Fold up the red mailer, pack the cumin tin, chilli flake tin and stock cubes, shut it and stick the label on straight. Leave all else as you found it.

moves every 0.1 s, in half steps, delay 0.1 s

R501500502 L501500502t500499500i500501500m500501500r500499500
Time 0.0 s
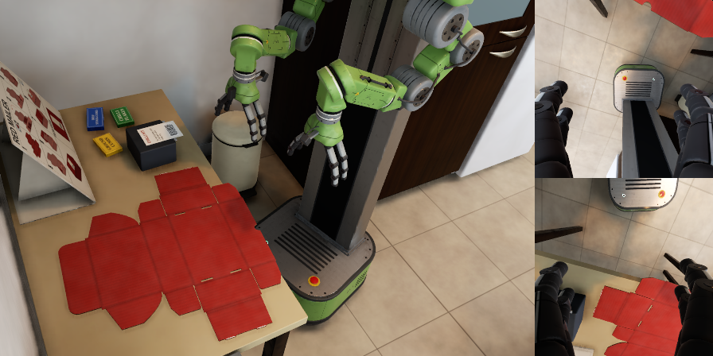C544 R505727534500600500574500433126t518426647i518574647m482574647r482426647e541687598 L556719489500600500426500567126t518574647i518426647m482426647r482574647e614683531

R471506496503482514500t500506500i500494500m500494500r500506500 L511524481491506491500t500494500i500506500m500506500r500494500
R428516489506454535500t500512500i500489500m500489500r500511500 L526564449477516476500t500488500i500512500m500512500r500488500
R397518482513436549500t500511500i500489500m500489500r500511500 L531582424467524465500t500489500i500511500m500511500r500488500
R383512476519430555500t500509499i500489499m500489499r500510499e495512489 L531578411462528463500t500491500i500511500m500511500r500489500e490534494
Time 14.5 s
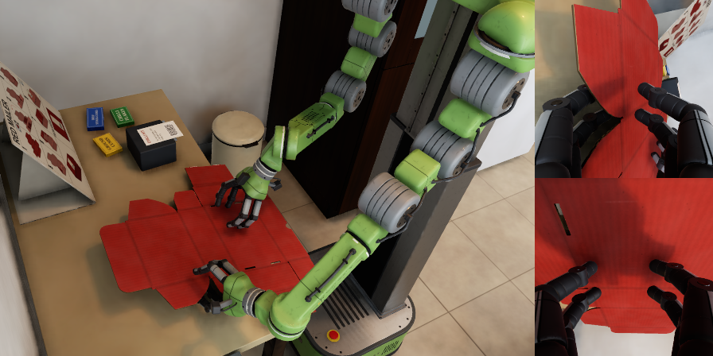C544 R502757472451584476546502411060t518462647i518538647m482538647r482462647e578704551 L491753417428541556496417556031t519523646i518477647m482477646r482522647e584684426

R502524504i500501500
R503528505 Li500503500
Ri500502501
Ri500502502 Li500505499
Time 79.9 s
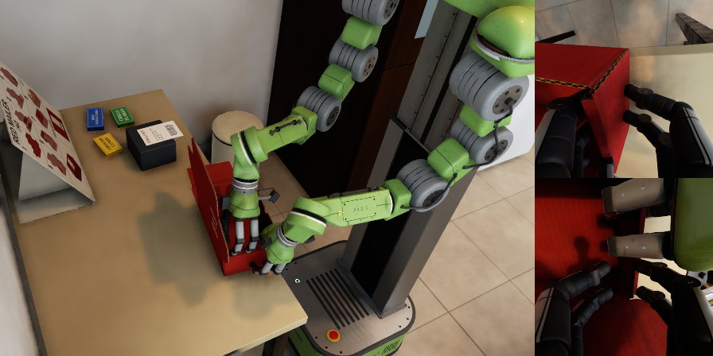C544 R509744439498594466539470413028t518477646i518521647m482523646r482478646e555700521 L523758437466592517530528409004t518506642i518486643m482485643r482505643e614703461

Lt500492497i500515494m500522489r500480489
Ri500492497
hold
Lt500493497i500514494m500521490r500481490
Ri500492498 Li500513495m500520490r500482491
Lt500494497m500519490r500483491
Ri500493499 Li500512495
Lm500518491
hold
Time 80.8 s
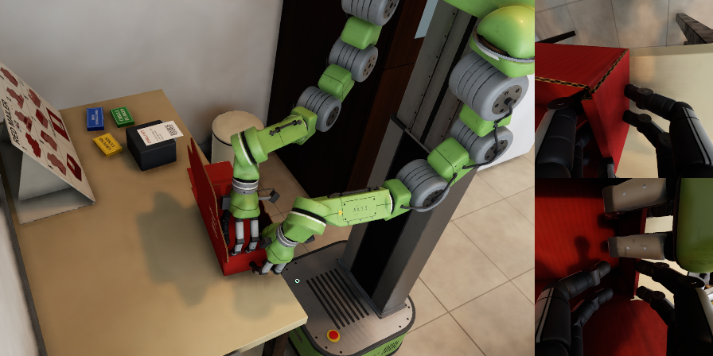C544 R509744439497594466539470413029t518477646i518522646m482523646r482478646e555700521 L523758437466592517530528409005t518506642i518485643m482485643r482505643e614703461

hold
R501498506i500493499 Li500513495m500520490
R501490506
R500486504
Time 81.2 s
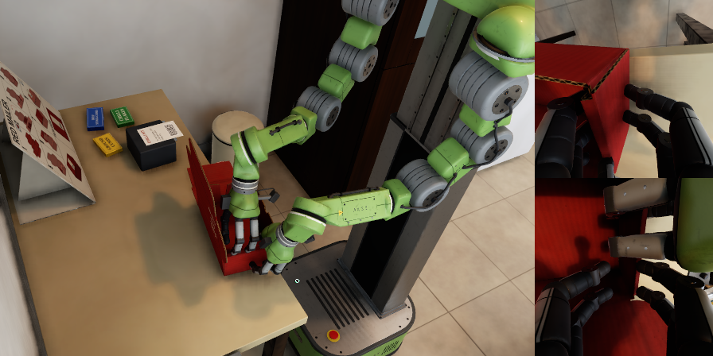C544 R509744439497594467539470413029t518477646i518522646m482523646r482478646e555700521 L523759438466592517530528409005t518506642i518485643m482485643r482505643e614703461

R499486507i500495499
Ri500502500
Ri500506501
R501498502i500506501
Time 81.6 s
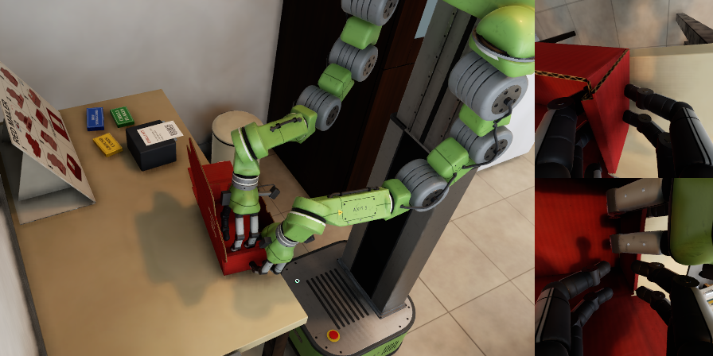C544 R509742440497594467539471413023t518477646i518516645m482523646r482478646e555699521 L523758438466592517530528409005t518506642i518486643m482485643r482505643e614703461

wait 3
R501500502i500501500 Lt501497499i500507497m500515493r500488494
Lt501500500i500503499m500511495r500492497
R499502503 Lt500502501i500501500m500508496r500495498
Lt500503502i500499501m500506498r500496499
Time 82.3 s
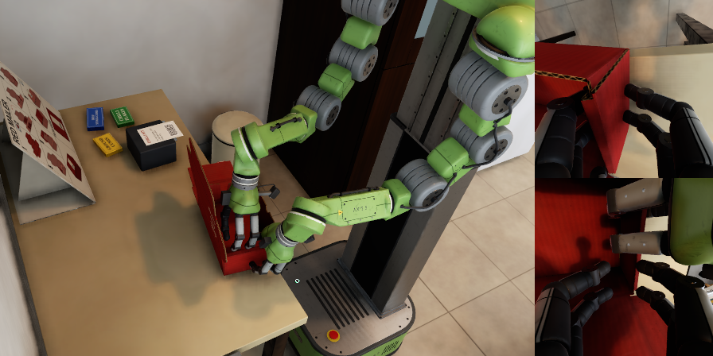C544 R509742440497594467539471413030t518477646i518523646m482523646r482478646e555699521 L523758438466592517530528409006t518507642i518485643m482485643r482506643e614703461

R501502502 Li500498501m500505498r500497499
R501504502
R500508504 Lt500499499i500501499m500502500r500496498
R500512504 Li500500499m500501501r500497499
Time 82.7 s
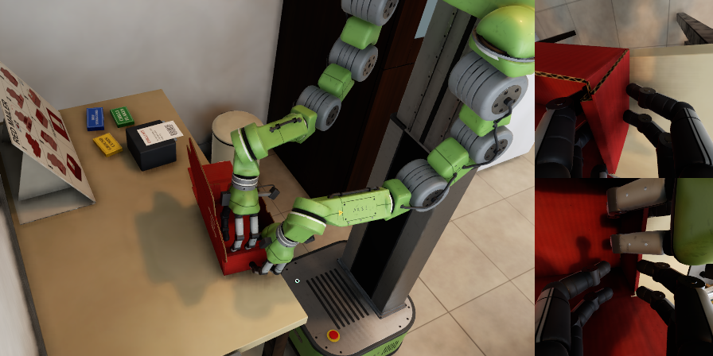C544 R509743440497594467539471413030t518477646i518523646m482523646r482478646e555699521 L523759438466592517530528409010t518510644i518483644m482484643r482506643e614703461

R501514506 Lt500507503i500501503m500500504r500512504
R499516507 Lt500507503m500501504r500514505
Lm500502503r500515504
R501514506i500496500 Li500502501r500504501
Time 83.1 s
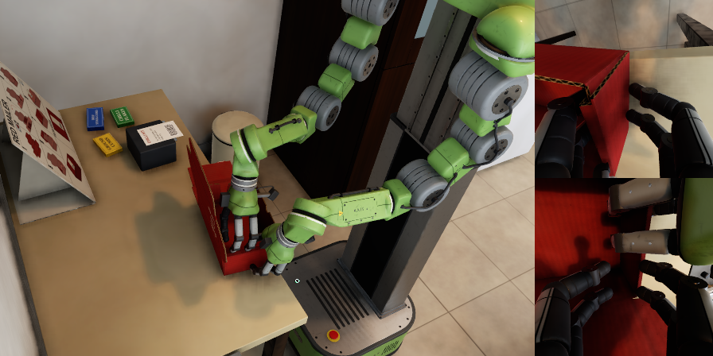C544 R508744440497594466539470413033t518477646i518526646m482523646r482478646e555700522 L524759438466592517530528409016t518514646i518482647m482482647r482514646e614704461

L500500500m500503500r500498499
Ri500494500 Li500502500
Ri500493501
Ri500492501 Lm500502499
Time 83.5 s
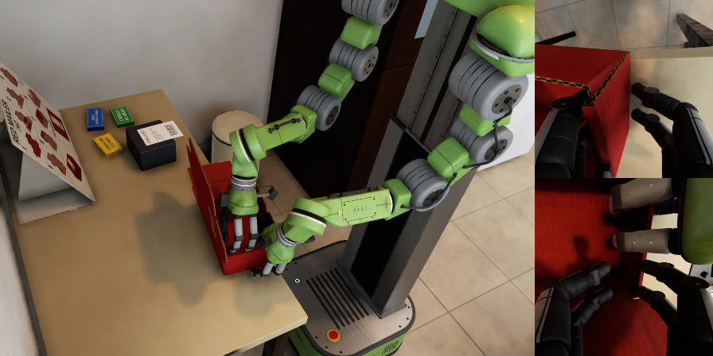C544 R508744441498594466539469413034t518477646i518527646m482523646r482478646e555700522 L524759438466592517530528409016t518516646i518483648m482483648r482517647e614704461

R500500500500500500500 Li500502499
Ri500491500 Lm500502498
hold
hold
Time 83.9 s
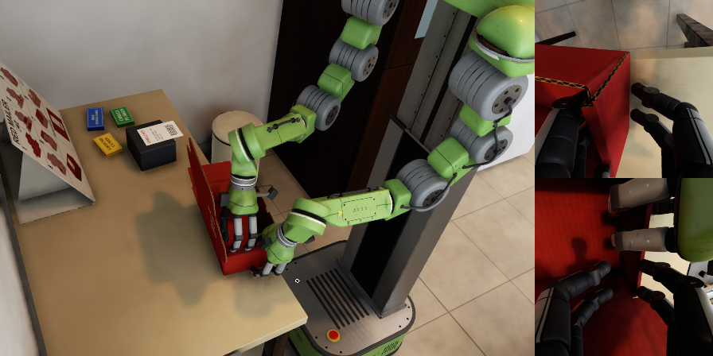C544 R508743440498594465539468413031t518477646i518524648m482523646r482478646e555700522 L523759438466592517530528409015t518516646i518485647m482484648r482516646e614704461

Ri500493498
Lm500502499
R503510510504500503500 L502498504i500500499
R504518513506500504500 L502496504
R504520513506500504500i500493498
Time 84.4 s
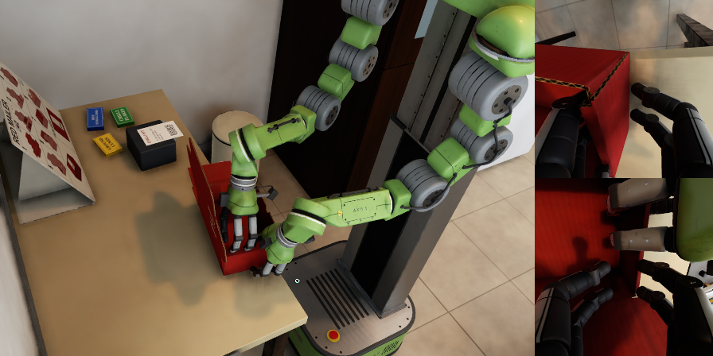C544 R508743440498594465539469413031t518477646i518524647m482523646r482478646e555700522 L523759438466592517530528409015t518516646i518485647m482484647r482516646e614704461

hold
Ri500490498
Lm500501499
Ri500488497 Lt500499500i500501500r500499500
Lt500495500i500504500m500501500r500495500
Ri500487497 L501500502m500499500
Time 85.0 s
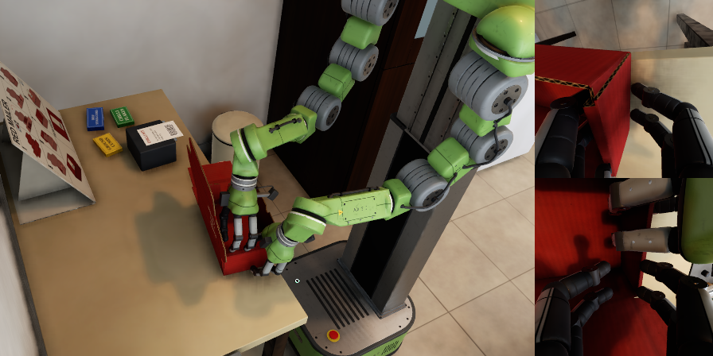C544 R508744441497594466538470413033t518477646i518526647m482523646r482478646e556700522 L524759438466592517530528409015t518515646i518484646m482484646r482516646e614703461

Lt500495500i500499500r500495500
Ri500486498 Lt500498498i500505498m500505498r500496498
Ri500485498 Lt500489494i500519491m500519492r500483491
Lt500481489i500531483m500531484r500473484
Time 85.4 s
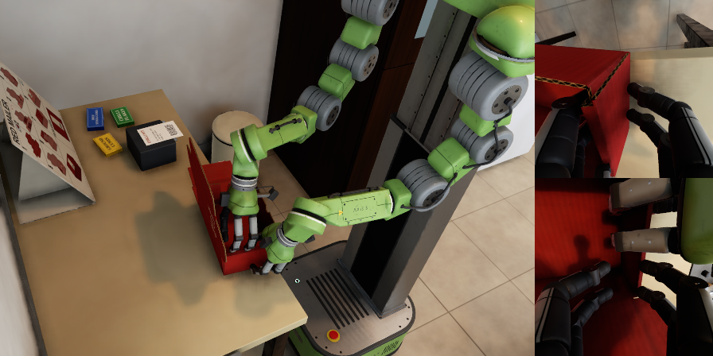C544 R508744440497594466538470413033t518477646i518526646m482523646r482478646e556700522 L524759438466592517530528409009t518510646i518485646m482484646r482511646e614703461

Ri500485498 Lt500478488i500533481m500533482r500471482
hold
Ri500484497
L503498501m500531482
L503500501
Ri500483496
hold
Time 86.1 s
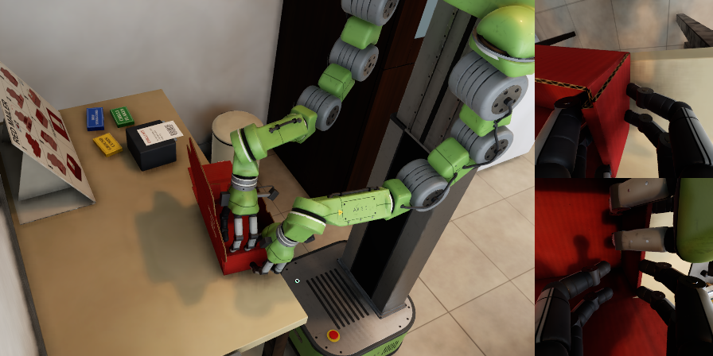C544 R508744440497594466538470413032t518477646i518525647m482523646r482478646e556700522 L524759438466593517530528409003t518508645i518489645m482488645r482507644e614704461

hold
Ri500482496
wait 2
R502524513
R501530515i500482495
R502536517i500481495 L503502501
R502540517 L502504499
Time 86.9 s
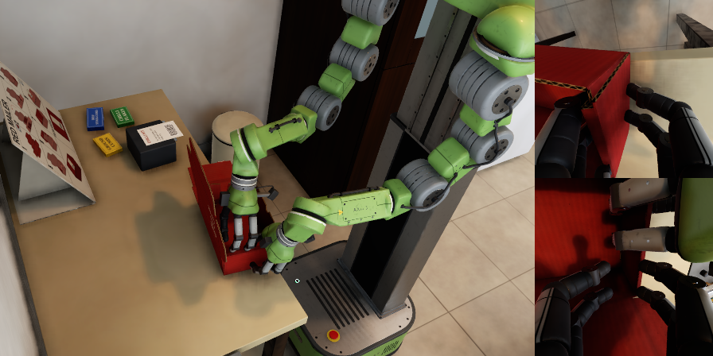C544 R508744441497594465539469413033t518477646i518526647m482523646r482478646e556700523 L524759438466592517530528409003t518508645i518489645m482488645r482507644e614704461

R500546518 L502506499
R500550518i500478495 L503508501t500481489i500532481m500532481
Ri500476496
R503548514i500474496
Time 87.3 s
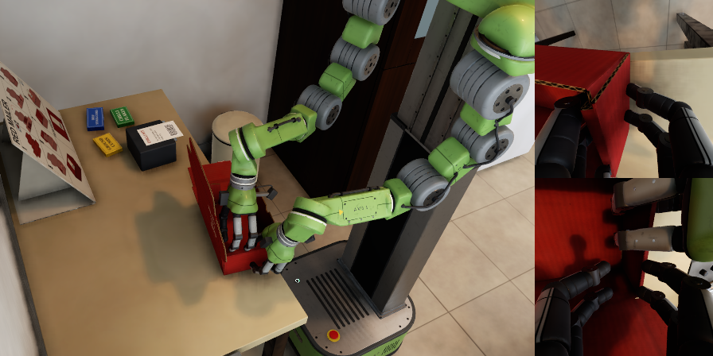C544 R508744441498593463538467414036t518477646i518529646m482523646r482478646e555701523 L524760438466592517530528409003t518508644i518489645m482487645r482507644e614704461

Ri500473495
Ri500472495
Ri500471495
Ri500470495
Ri500469495 Lt500485493i500525487m500525487r500479489
Ri500469494 L500504500t500495498i500509497m500509497r500492497
Ri500468494 L500502500t500501500i500499500m500499500r500501500
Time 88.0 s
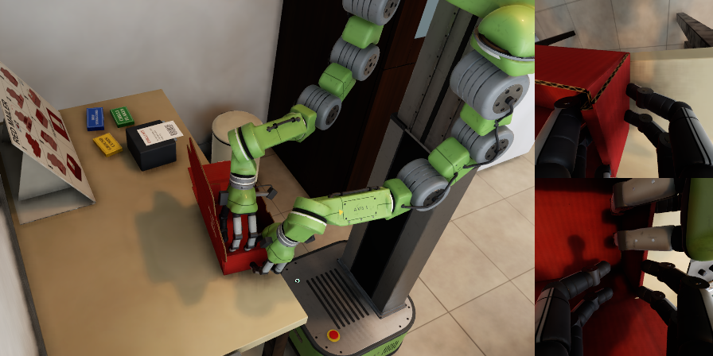C544 R508744441498593463538466414035t518477646i518528646m482523646r482478646e555701523 L524760438466592517530528409003t518508644i518488645m482487645r482507644e614704461

Ri500468493 L500500500
Ri500467493 L500498500i500501499m500501499
Ri500468492
Ri500468492 Lr500498499
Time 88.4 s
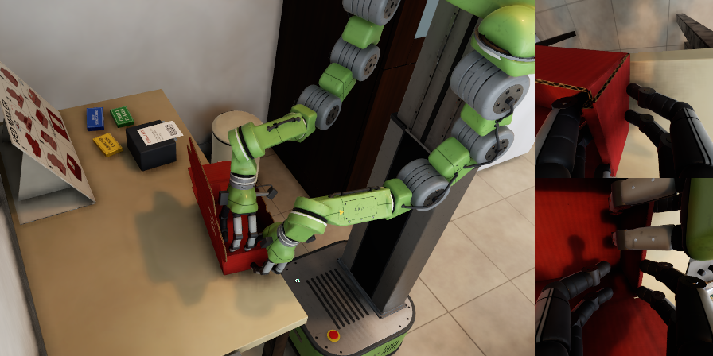C544 R508744441498593462538466414033t518477646i518526647m482523646r482478646e555701523 L524759438466592517530528409008t518510645i518486646m482485646r482509644e614704461

Lt500498499i500503499m500503499
Ri500468491
Ri500467491 Li500504499m500504499
Lt500498499r500497499
hold
Ri500467490 Lt500497499i500504498m500505498
Li500505498
Lr500497499
Ri500467490 Lm500505498
Lt500497499i500505498m500506498r500496499
Lt500500499i500503498m500503498r500499499
Ri500467489 Lt500509500i500495499m500496499r500509501
Lt500513500i500493499m500493499r500514501
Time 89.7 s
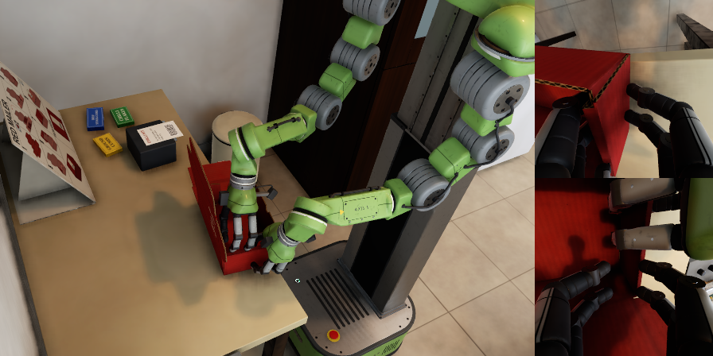C544 R508744441498593462538466414032t518477646i518525647m482523646r482478646e555701523 L524759438466592517530528409007t518509645i518486646m482485646r482508644e614704461

Ri500466489 Lt500512502i500491500m500491500r500514502
Li500493500m500492500r500508501
Lt500502501i500495500m500495500r500503501
Lm500499501
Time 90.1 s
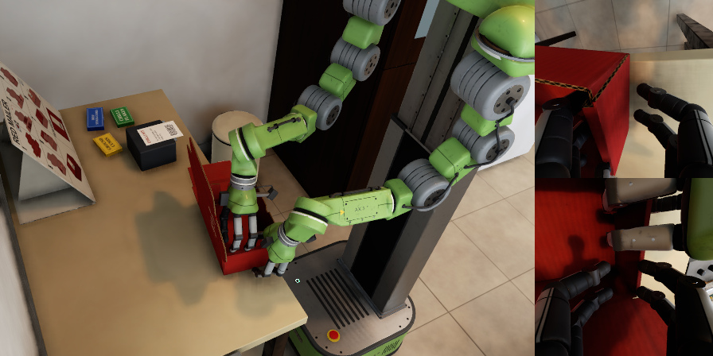C544 R508744440498593463538466414031t518477646i518524646m482523646r482478646e555701523 L524759438466592517530528409030t518523646i518477646m482476645r482522646e614703461

Li500499500
Li500501501
hold
hold
L496498502i500503500
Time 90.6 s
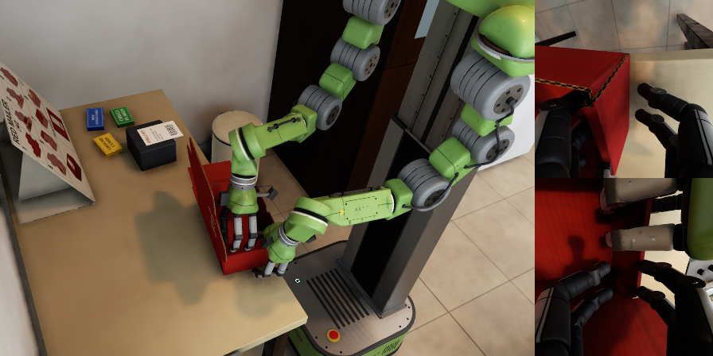C544 R508744440498593463538466414031t518477646i518525646m482523646r482478646e555701523 L524759438466592517530528409033t518523646i518474647m482474647r482523646e614703461

L496494502m500502500
Li500503500m500501500
Li500503500
hold
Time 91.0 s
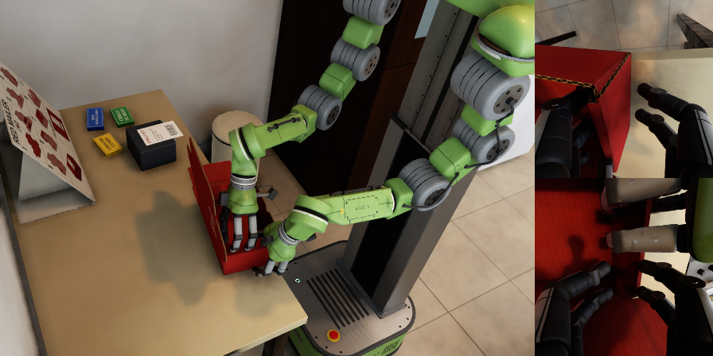C544 R508744440498593463538466414031t518477646i518525646m482523646r482478646e555701523 L524758439466592517530528409032t518523646i518475647m482475647r482523646e614703461

hold
Li500503499m500501500
Lm500502500
L493504499
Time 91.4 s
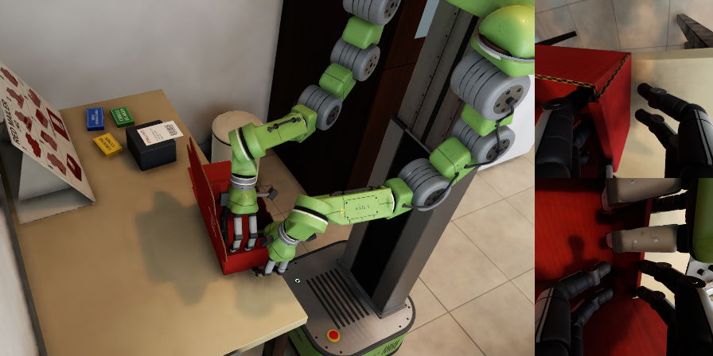C544 R508744440498593463538466414031t518477646i518525646m482523646r482478646e555701523 L524758439466592517530528409031t518523646i518476647m482475647r482523646e614703461

Lm500501500
hold
hold
R502538517
R502526513
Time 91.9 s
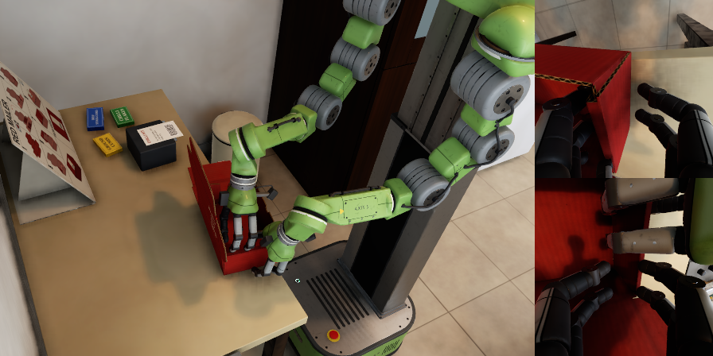C544 R508744440498593463538466414031t518477646i518525646m482523646r482478646e555701523 L524758438466592517530528409030t518523646i518477647m482477647r482523646e614703461

R503512510
R504496512
R498466523i500481491 L500498500
R490440543i500487493 Li500503499m500510498
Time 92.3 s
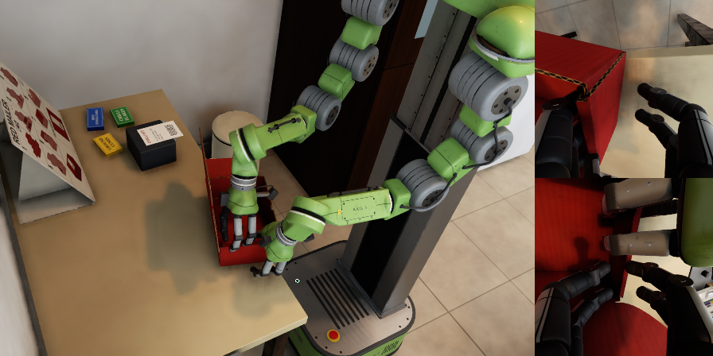C544 R508743441497594467538470413015t518477646i518508644m482523646r482478646e555700522 L523759439466592518529528409031t518523646i518476647m482469648r482523646e614703461

R478444567i500491494 Lm500514498
R471462586i500494495 Li500499500m500517497
R475480593507498501500i500518506 Li500501500m500506498r500499500
R480488595513500503500i500522507 Lt500493498i500507498m500505498r500492498
